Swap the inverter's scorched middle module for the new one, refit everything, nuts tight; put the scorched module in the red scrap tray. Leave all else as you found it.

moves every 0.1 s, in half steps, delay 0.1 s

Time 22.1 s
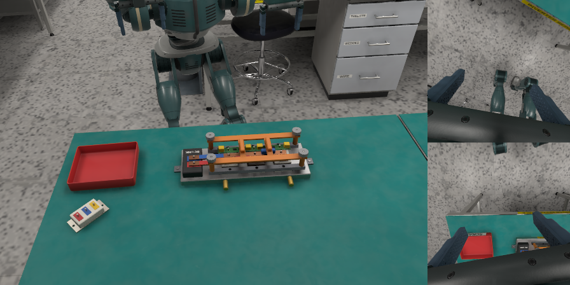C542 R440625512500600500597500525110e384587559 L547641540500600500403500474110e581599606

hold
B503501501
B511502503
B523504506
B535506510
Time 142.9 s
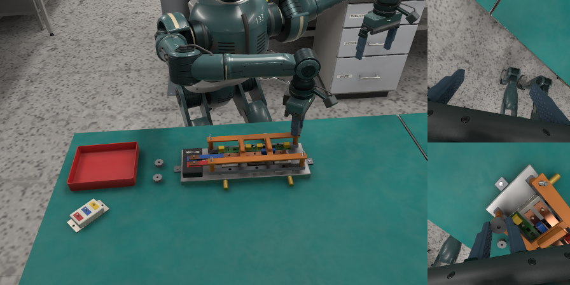C542 R551677452500600500460500408025e476623456 L618650515500600500412500453110e634618585

R498498500500380498500e498506498
R498498500500380498500
R498498500500380500500
R498498500500380500500
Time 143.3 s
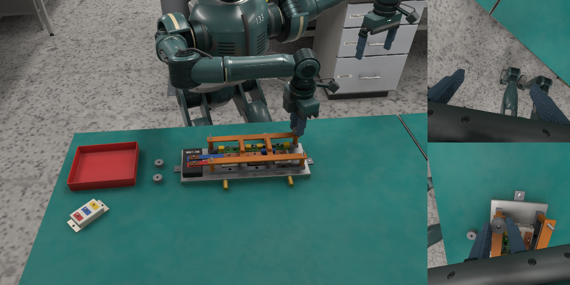C542 R551677452500600500544500410025e476625455 L618650515500600500412500453110e634618585

R498498500500380500500
R498498500498378500500
R498498500498380500500
R498498500500380500500
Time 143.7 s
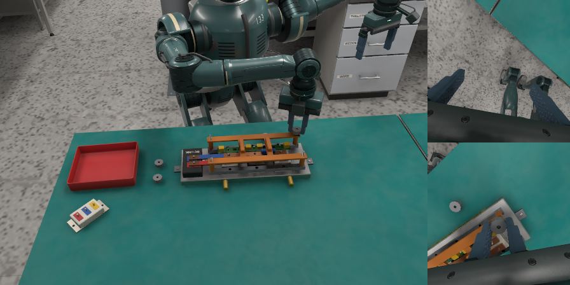C542 R551677452500600500597501476025e476628455 L618650515500600500412500453110e634618585

R498498500500380500500
R498498500500378500500e498500500
R498498500500378500500
R498498500500386498500
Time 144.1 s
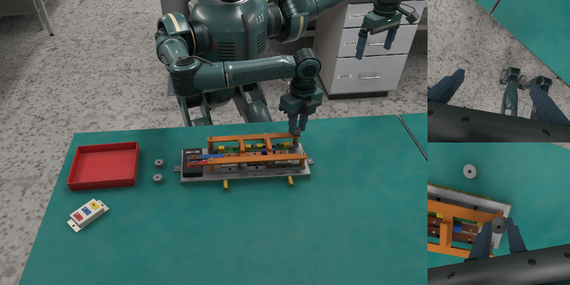C542 R551677452499600500581501559025e476630454 L618650515500600500412500453110e634618585

R498498500500428498500
R498498500500472500500
hold
hold
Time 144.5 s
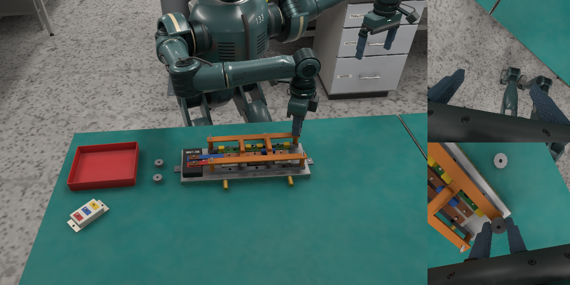C542 R551677452500600500539500592025e476630454 L618650515500600500412500453110e634618585

R498498500500550500510
R498498500500598500507
R498498500500620500500
R500500500502622500500
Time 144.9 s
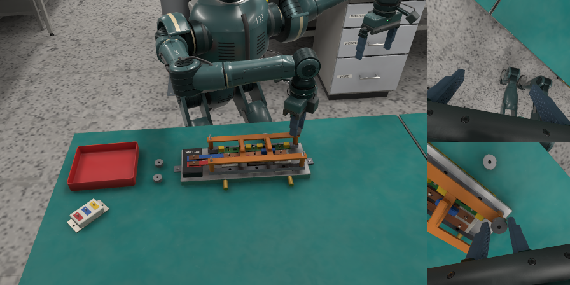C542 R550677452500600500567501575033e476630454 L618650515500600500412500453110e634618585

R500500500502622500500
R500500500500622500500
R500500500500620500500
R500500500500620500500e498486502
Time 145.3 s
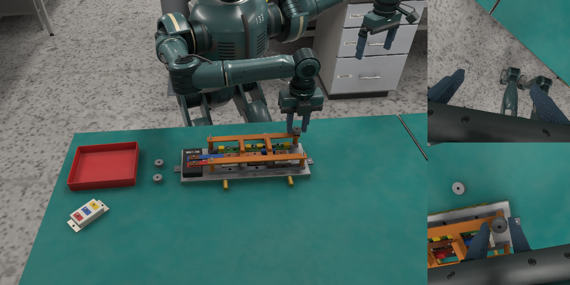C542 R550677452500600500600500496032e476629454 L618650515500600500412500453110e634618585

R500500500500620500500
R500500502500620500500
R500500502500622500500
R500500500500622500500
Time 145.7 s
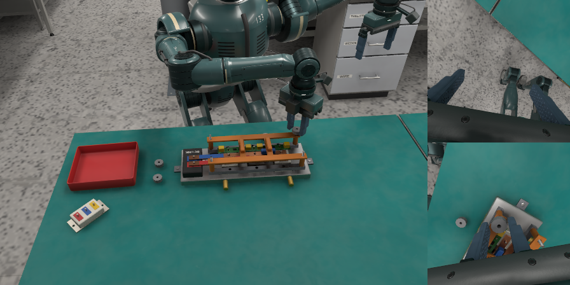C542 R550677452500600500570500429032e476626455 L618650515500600500412500453110e634618585

R500500500500620500500
R502500500500620500500e500484504
R500500500500620500500
R500500500500622500500
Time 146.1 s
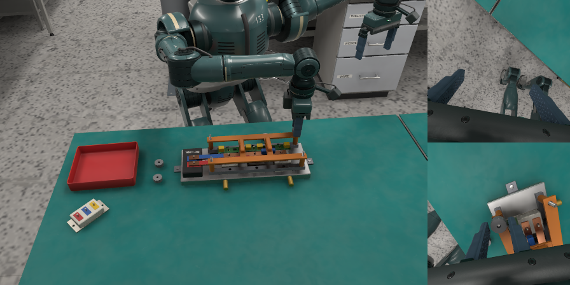C542 R550677452500600500480500402032e476624455 L618650515500600500412500453110e634618585

R500500500500622500500
R502500500500620500500
R500500500500620500500e500482506
R500500500500620500500
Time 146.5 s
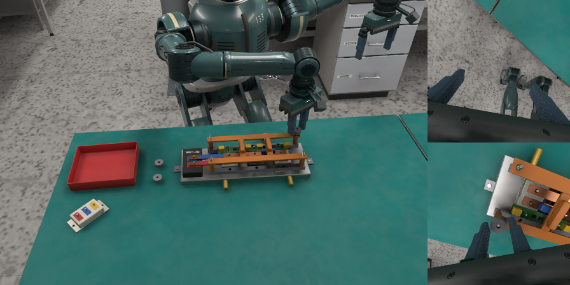C542 R550677452500600500412500453032e476621456 L618650515500600500412500453110e634618585

R500498500500620500500
R500500500500606500489
R498500498500526500500
R500500500500436500500
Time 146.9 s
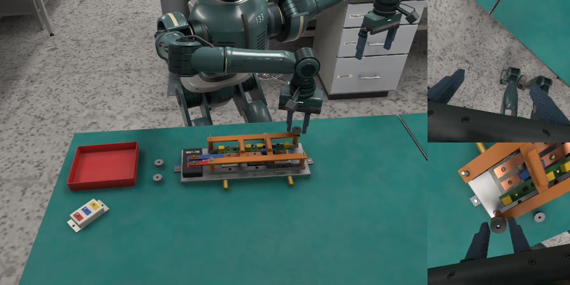C542 R550677452500600499406500533032e476617457 L618650515500600500412500453110e634618585

R498500500500388500500
R498498500500380500494e498512496
R498498500500380500500
R498498500500378500500
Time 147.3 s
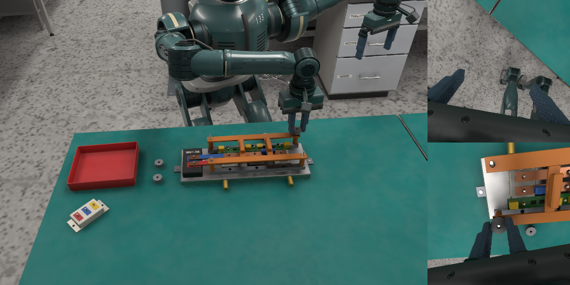C542 R551677452500600500404500472024e476620457 L618650515500600500412500453110e634618585

R498498500500378500500
R498498500500380500500
R498498500500380500500
R498496500500378500500
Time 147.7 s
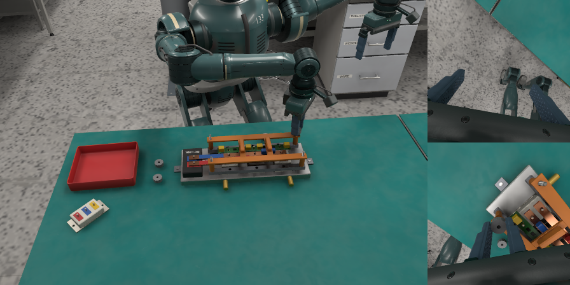C542 R551677452500600500459500409024e475623456 L618650515500600500412500453110e634618585

R498496500500378500500
R498496500500380500500e500506498
R498496500500380500500
R498496500500380500500
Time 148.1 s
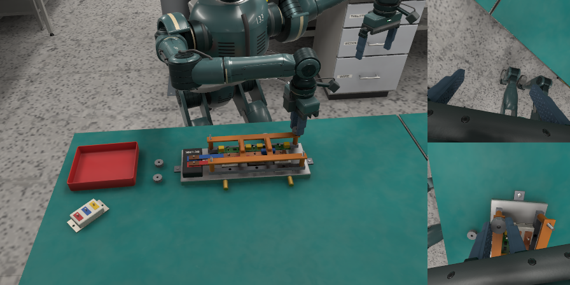C542 R551677452500600500544500410024e476626455 L618650515500600500412500453110e634618585

R498496500500378500500
R498494500500378500500
R498494500500380500500
R498494500500380500500
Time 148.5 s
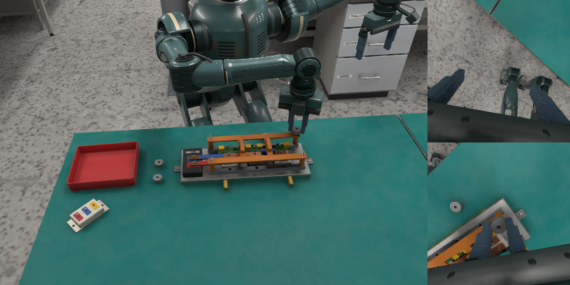C542 R551677452500600500597500476024e476628455 L618650515500600500412500453110e634618585

R498494500500380500500
R498494500500378500500
R498494500500378498500e498498500
R498492500500388498500
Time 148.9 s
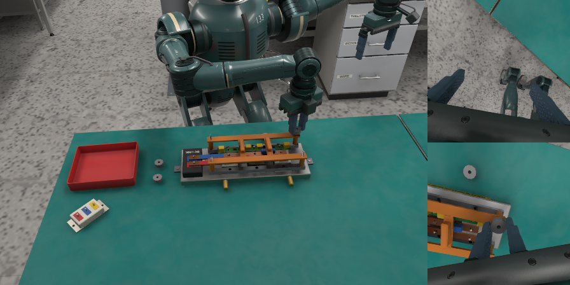C542 R551677452499600500581500558024e476630454 L618650515500600500412500453110e634618585

R498492500500428500500
R498492500500472500500
R500498500
R500502500500500500500
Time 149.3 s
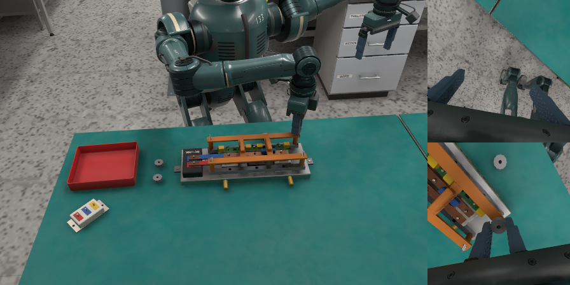C542 R550676452500600500540500592024e476630454 L618650515500600500412500453110e634618585

R500498500
R500486500
R500470500
R494450498500502500500
R484436495500510500500
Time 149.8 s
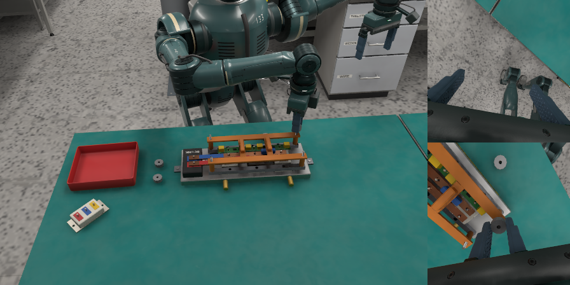C542 R550673452500600500540500592024e476629455 L618650515500600500412500453110e634618585

R457442484500532500500
R429460472500554500500
R406484461500572500500
R396500459500586500500
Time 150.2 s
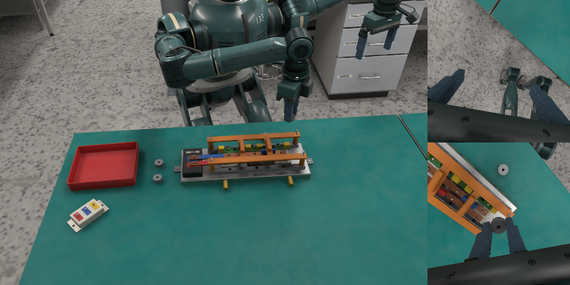C542 R542662449500600500559500581024e469623454 L618650515500600500412500453110e634618585

R394512456502596502500
R394514456502604502500
R394516458502608502500e403506511
R396516459500610500500e405504517
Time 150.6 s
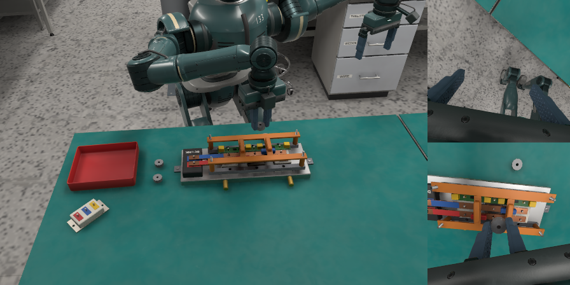C542 R520663440500600500596500527024e448625453 L618650515500600500412499453110e634618585

R402514461500610500500
R404514461500608500500
R404516461500610502500
R404514461500610500500
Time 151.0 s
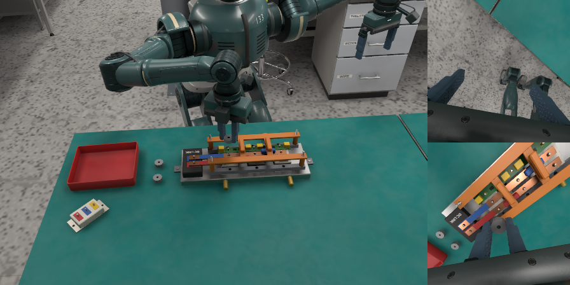C542 R499666432500600500587500450024e430627457 L618650515500600500412500453110e634618585

R404514461500610500500
R402516459500610500500e442508531
R398516459502608500500
R396514457500608500500
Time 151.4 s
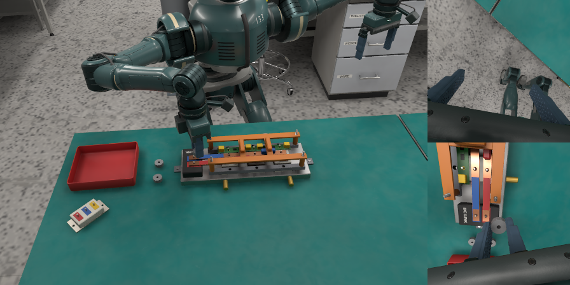C542 R478670423500600500524500403024e416629463 L618650515500600500412500453110e634618585

R394518456500604502500
R396522459500598502500
R400532459500590500500
R408544461500578500500
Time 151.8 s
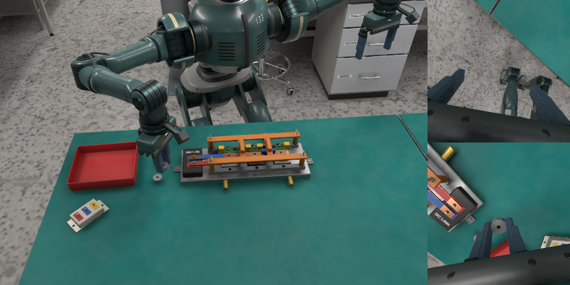C542 R456673415500600500451500413024e407633469 L618650515500600500412500453110e634618585

R433562473500556500500
R461574484500532502500
R484572493500514502500e494510506
R496560498
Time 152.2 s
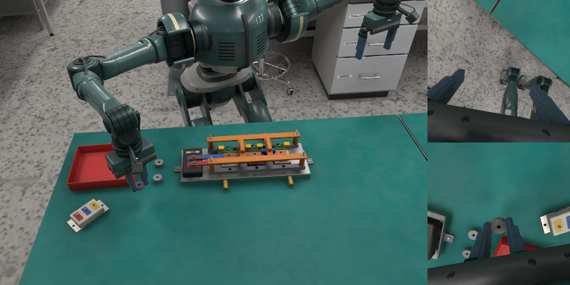C542 R442683409501600500420501440024e403637472 L618650515500600500412500453110e634618585

R502538500
R502524500
R500510500
hold
